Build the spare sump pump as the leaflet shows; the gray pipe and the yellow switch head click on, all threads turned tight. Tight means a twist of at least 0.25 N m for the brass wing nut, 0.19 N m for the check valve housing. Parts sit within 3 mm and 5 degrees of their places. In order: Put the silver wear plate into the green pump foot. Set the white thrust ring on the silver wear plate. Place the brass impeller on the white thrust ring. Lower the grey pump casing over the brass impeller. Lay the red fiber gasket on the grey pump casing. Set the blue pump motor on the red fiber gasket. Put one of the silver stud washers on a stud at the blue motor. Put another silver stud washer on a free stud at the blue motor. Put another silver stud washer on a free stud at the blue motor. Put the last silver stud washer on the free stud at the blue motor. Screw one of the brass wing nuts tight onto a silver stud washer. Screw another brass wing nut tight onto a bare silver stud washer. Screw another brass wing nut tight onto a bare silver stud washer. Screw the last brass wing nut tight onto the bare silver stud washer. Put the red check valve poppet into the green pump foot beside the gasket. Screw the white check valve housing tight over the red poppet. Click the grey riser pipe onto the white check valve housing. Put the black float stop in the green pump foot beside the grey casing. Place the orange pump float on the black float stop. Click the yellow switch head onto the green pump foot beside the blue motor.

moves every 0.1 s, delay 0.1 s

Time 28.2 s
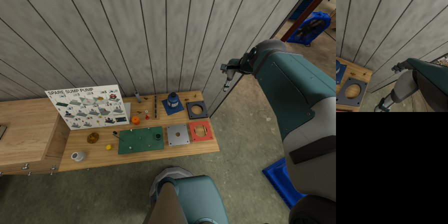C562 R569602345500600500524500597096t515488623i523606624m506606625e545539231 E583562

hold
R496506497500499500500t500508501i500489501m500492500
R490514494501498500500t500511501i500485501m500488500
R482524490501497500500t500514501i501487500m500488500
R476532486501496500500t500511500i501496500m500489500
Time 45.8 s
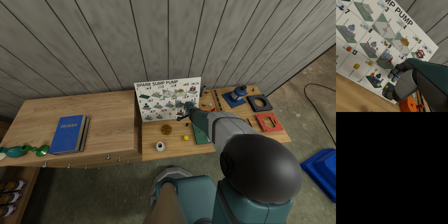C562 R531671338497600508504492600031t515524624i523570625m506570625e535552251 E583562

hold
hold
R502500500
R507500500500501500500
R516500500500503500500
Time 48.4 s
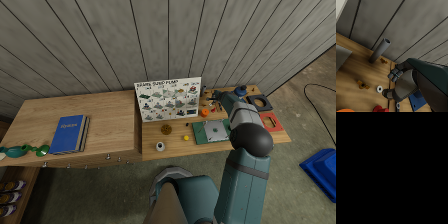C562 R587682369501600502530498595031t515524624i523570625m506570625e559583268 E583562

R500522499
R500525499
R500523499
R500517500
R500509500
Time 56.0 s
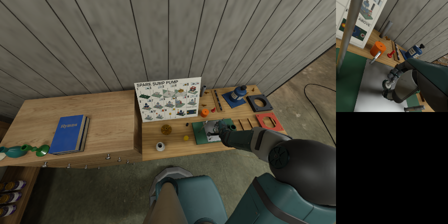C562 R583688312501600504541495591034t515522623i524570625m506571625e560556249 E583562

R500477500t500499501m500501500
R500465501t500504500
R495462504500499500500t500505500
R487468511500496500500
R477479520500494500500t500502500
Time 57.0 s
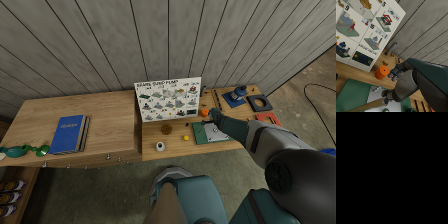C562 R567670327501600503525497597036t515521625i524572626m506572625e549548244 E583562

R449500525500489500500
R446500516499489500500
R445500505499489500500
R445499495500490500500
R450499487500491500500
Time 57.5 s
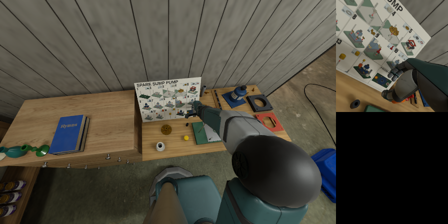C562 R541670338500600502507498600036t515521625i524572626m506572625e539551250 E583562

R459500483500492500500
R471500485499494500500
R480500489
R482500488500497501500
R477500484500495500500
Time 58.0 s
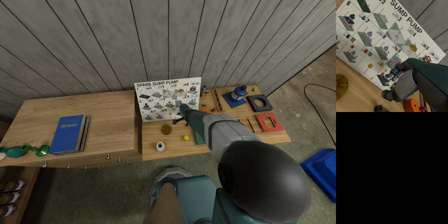C562 R524670331500600501494499600036t515521625i524572626m506572625e532549247 E583562

R469500478499493500500
R461500473499491500500
R458506472499490500500
R459514477499491500500
R467520485499493500500
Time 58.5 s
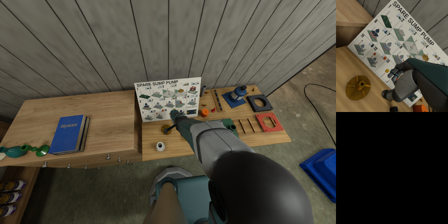C562 R508670320500600501481499598036t515521625i524572626m506572625e526546242 E583562

R477519493500495500500
R486513497
hold
R498501500500500500500
hold
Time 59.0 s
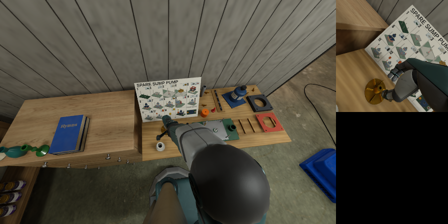C562 R497678316500600500473500596036t515521625i524572626m506572625e521549246 E583562

hold
R499506500
R499513500
R500522500
R500526500500500500500
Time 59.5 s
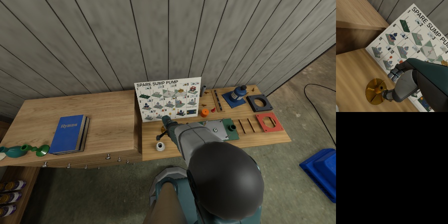C562 R497680316500600500473500596036t515521625i524572626m506572625e520551248 E583562

R500524499
R500517499
R500509500
hold
hold
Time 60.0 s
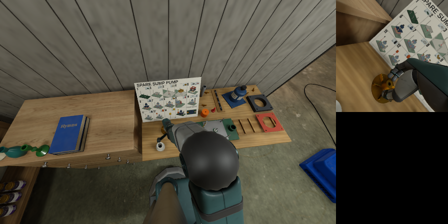C562 R497690316500600500473500596036t515521625i524572626m506572625e518558254 E583562

Rt500506500i500494500m500495500
hold
Rt500505500i500494500m500495500
Rt500505500i500494500m500495500
Rt500505500i500494500m500495500
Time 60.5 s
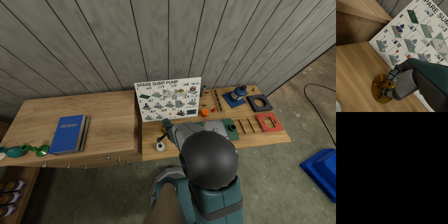C562 R497691316500600500473500596024t515527625i524566626m506567625e518558254 E583562

Rt500505500i500494500m500495500
Rt500500499i499494500m500495500
Ri499499500m500495500
Rm500495500
Ri500500499m500497500
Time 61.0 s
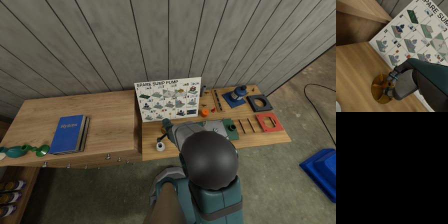C562 R497690316500600500473500596017t515528624i524560626m506559626e518558254 E583562

Rt501508498i499493498m500498498
Rt501514497i499491498m500496497
Rt501513497
Rt501514497m499495498
Ri498492497
Rt502514496
Ri498491497
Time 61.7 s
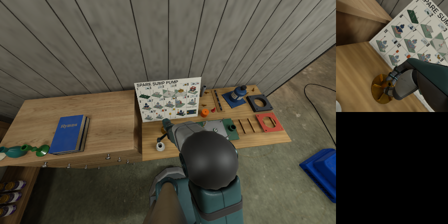C562 R497691316500600500473500596013t515530624i524559626m506558625e518558254 E583562

R500499500t502515496m500495498
R501492500
R503484500500501500500t502515495
R511472499500502500500t502516495i498489496m500494497
R519463499500504500500t502518494i498488495m500493496
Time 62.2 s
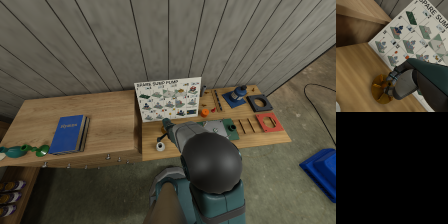C562 R498688316500600500474500596013t515530624i524559626m506558625e519556252 E583562

R526456499500506500500m500492496
R529454500500506500500m500493497
R534457501500507500500
R539461505500509500500
R545470509499510500500
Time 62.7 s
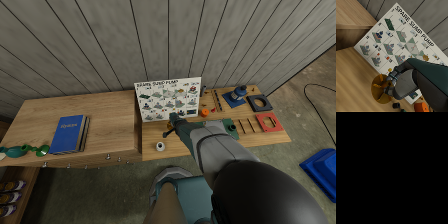C562 R510667316500600501483499599013t515530624i524559626m507558625e527543238 E583562

R549478514499511500500
R552488516500511500500
R554494517500511499500
R556499514500511499500
R557500509500512500500
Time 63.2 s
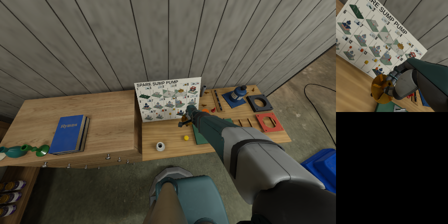C562 R534657323500600500502500600013t515530624i524559626m507558625e536540234 E583562

R558500501501512500500
R557499493501512500500
R555499485500512499500
R554500480500512499500
R551505478500511499500
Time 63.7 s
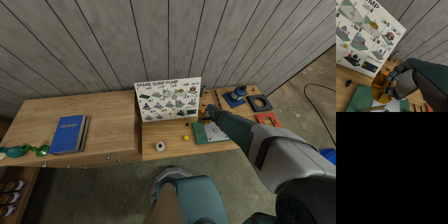C562 R562657322499600500524500597013t515530624i524559626m507558625e545541234 E583562

R547512478500511499500
R537524482500509500500
R526532487500506500500
R514530493
R506522497t503518494
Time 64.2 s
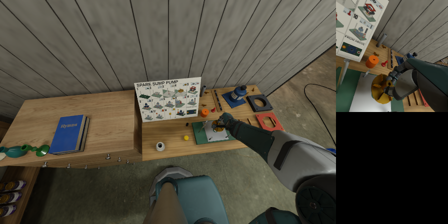C562 R582666313499600500539500592013t515530624i524559626m507558625e553543236 E583562

R502511498
R501503499500500500500
hold
hold
hold
R500501500501500500500
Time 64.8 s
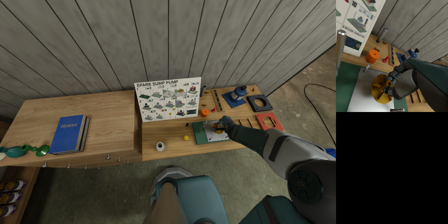C562 R584672313500600500540500592013t515531624i524559626m507558625e556546240 E583562

R500503500501501500500
R500504500501501500500
R500503500
R499503499
R499503499
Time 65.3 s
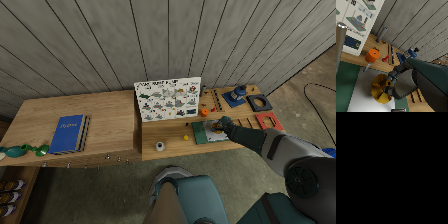C562 R584674313500600501541499591013t515531624i524559626m507558625e556547241 E583562

R500504500
R500503500
R500503500
R500504500
R500507500
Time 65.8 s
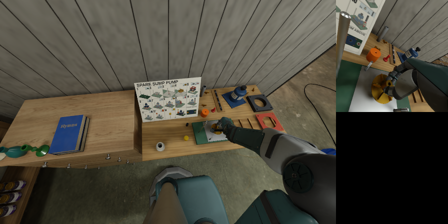C562 R583676313500600501541499591013t515531624i524559626m507558625e557548242 E583562

R500510499
R500511499
R500510500
R500507500
hold
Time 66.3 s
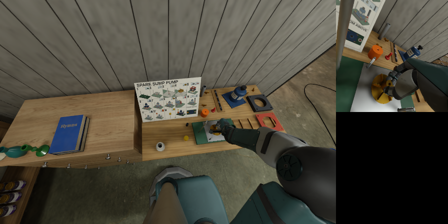C562 R584682313500600501541499591013t515531624i524559626m507558625e558552245 E583562

hold
hold
Rt501509498i499493498m500497499
Rt500501500i500499500m500499500
Rt500498500i500502500m500502500
Rt500496500i500504500m500504500
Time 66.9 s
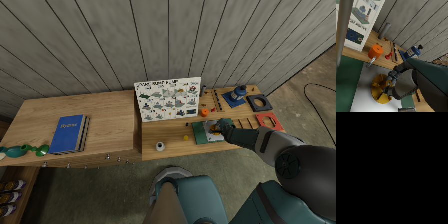C562 R584682313500600501541499591015t515529624i525560626m507559625e558552246 E583562

Rt500490499i500513499m500513499
Rt500490500i499513499m500513500
Rt500496500i499508500m500509500
hold
R499497500
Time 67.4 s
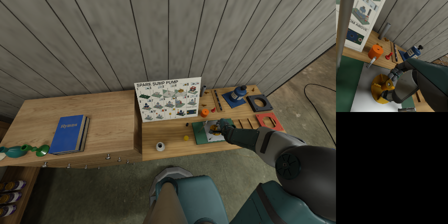C562 R584682313500600501541499591038t515520624i524573625m507572625e558552246 E583562

R499490500
R497481503500499500500
R492472508499498500500
R484468516499496501500
R476468523498493501500
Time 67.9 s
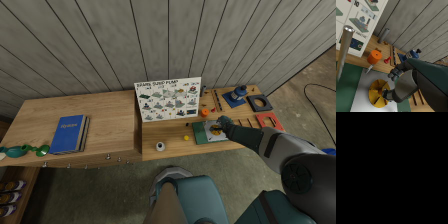C562 R581673315500600501539499592037t515521624i524573626m507573625e556548242 E583562

R472473528497492501500
R471478529497492501500
R475484525498493501500
R481489518499495500500
R488494511
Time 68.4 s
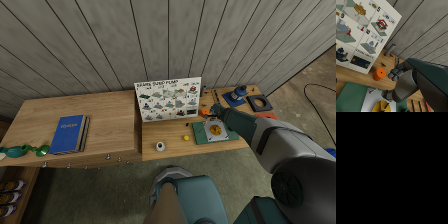C562 R569661328499600496527504596037t515521624i524573626m507573625e549545240 E583562

R494498505
R497500501500500500500
hold
R500500499500500500500
R500500500
hold
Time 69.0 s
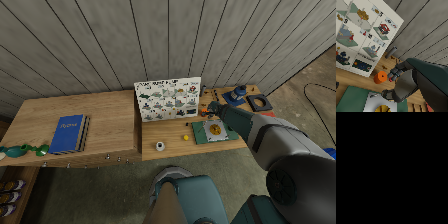C562 R566660330499600496525504597037t515521624i524573626m507573625e548546241 E583562

B503500500
B509500500
B517500500
B524500500
B530500500
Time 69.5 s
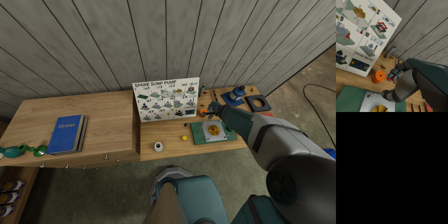C562 R566660330499600496525504597037t515521624i524573626m507573625e547546241 E583562

B536500500
B543500501
B549500501
B554500501
B558500500
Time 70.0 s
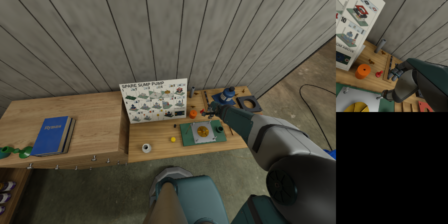C562 R566660330499600496525504597037t515521624i524573626m507573625e545546241 E583562

B563500500
B567500500
B570500501
B572500501
B574500501
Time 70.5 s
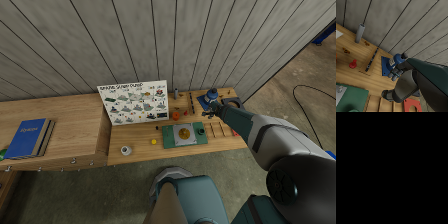C562 R566660330499600496525504597037t515521624i524573626m507573625e544546241 E583562

B576500501
B577500501
B577500501
B576500500
B575500500
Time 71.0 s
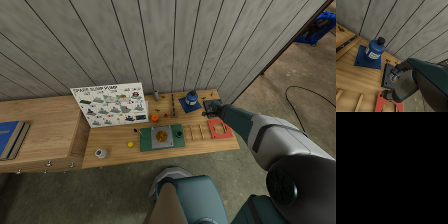C562 R566660330498600496525504597037t515521624i524573626m507573625e544546241 E583562

B573500501
B571500501
B568500501
B564500500
B560500500
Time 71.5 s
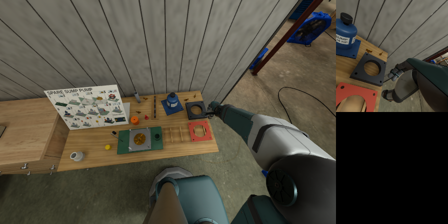C562 R566660330498600496525504597037t515521624i524573626m507573625e544546241 E583562

B555500500
B550500501
B545500501
B539500501
B532500500
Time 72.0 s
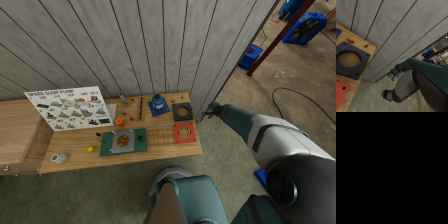C562 R566660330498600496525504597037t515521624i524573626m507573625e545546241 E583562

B525500500
B518500500
B512500500
hold
hold
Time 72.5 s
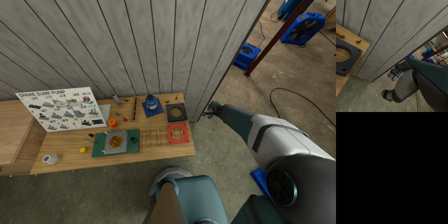C562 R566660330498600496525504597037t515521624i524573626m507573625e547546241 E583562

hold
hold
hold
R496498503500499500500
R489497507499497500500
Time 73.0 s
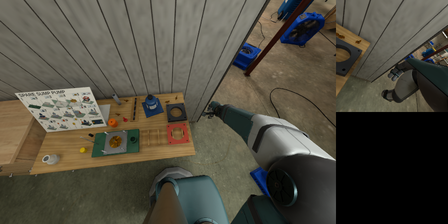C562 R566660330498600496525504597037t515521624i524573626m507573625e547546241 E583562

R479498514498495500500
R470499521497493500500
R462499527497491500500
R456500530496491500500
R454501531496491500500
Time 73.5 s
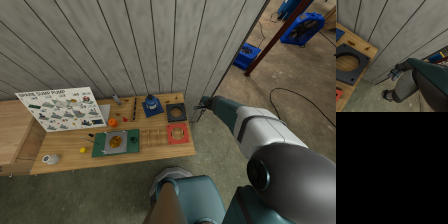C562 R553660339499600492514508599037t515521624i524573626m507573625e544548246 E583562

R453502532496490500500
R453506531497491500500
R454512530497492500500
R457521528497492500500
R460527526497493500500
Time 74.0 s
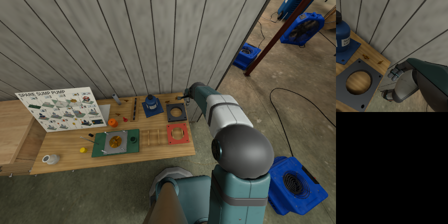C562 R530663355501599484498516599037t515521624i524573626m507573625e535559258 E583562

R466532522498494500500
R472532518498495500500
R481527512
R488519508500498500500
R494509504
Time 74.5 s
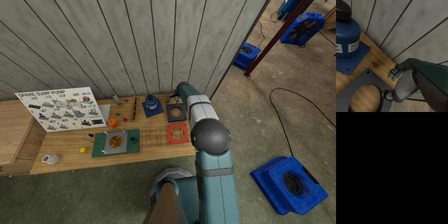C562 R516678364503598480490520597037t515521624i524573626m507573625e528578269 E583562

hold
hold
R500500499
R500501499
R500506500
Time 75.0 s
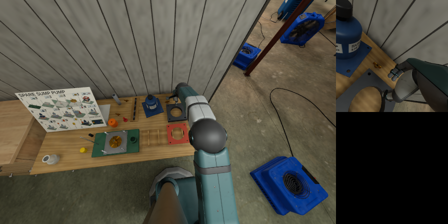C562 R515680365503598480489520597037t515521624i524573626m507573625e528580270 E583562

R500513500500501500500
R500521500
R499525499500501501500
R499523499
R500517500
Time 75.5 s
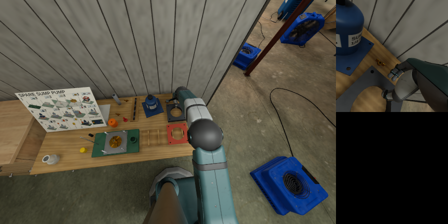C562 R514689365502598480490520597037t515521624i524573626m507573625e527585272 E583562

R501509500500500500500
R500503500
hold
Rt500505500i500494499m500495500
hold
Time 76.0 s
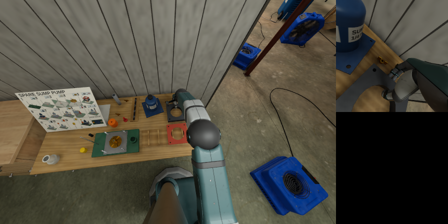C562 R514692365502598480490520597036t515521624i524572626m507573625e527588273 E583562

Rt500505500i500495500m500495500
Rt500504500i500496500m500495500
Rt500503500i500501500m500495500
Rt500501500m500501500
Rt500508498i499495499m499497498
Rt501518495i499490498m499491497
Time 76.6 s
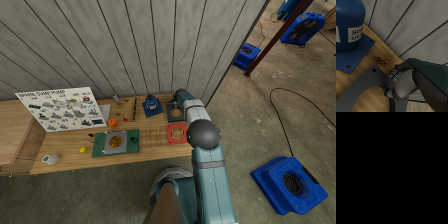C562 R514692365502598480490520597025t515527624i524568625m507567626e527588273 E583562

Rt502524491i498487496m499487495
hold
Rt502524491i498488496m499488495
Rt502524492i499488497
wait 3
R501492499
R501482496
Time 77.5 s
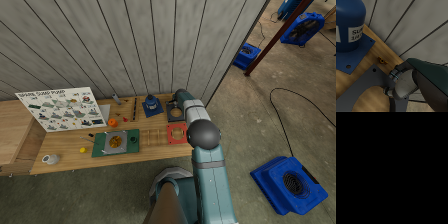C562 R514692365502598480490520598021t515529624i524565625m506565625e527587273 E583562

R501469488
R501461478
R501458467
R501462459
R502470451
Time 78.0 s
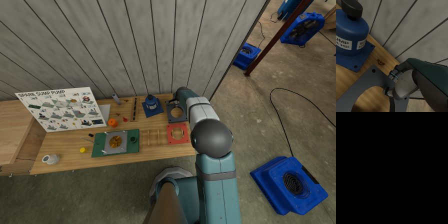C562 R515678357502598481490519598022t515528624i524564625m506565624e528571266 E583562

R502478447499499500500
R502484448t503526491m500490497
R501486453
R501490463
R501492475
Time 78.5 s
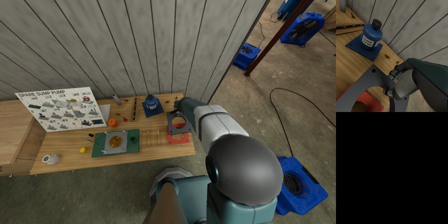C562 R516667332502598482489518598022t515528624i524564625m506565625e529551249 E583562

R500496487
hold
hold
R500498500498500500500
hold
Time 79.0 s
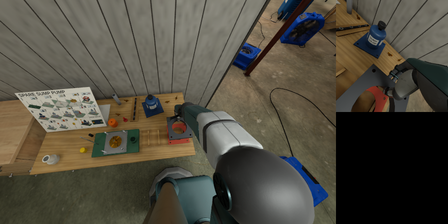C562 R516666325502598482489519598022t515528624i524564625m506565625e529547244 E583562

hold
R500499500
B495500500
B486500500
B475500500
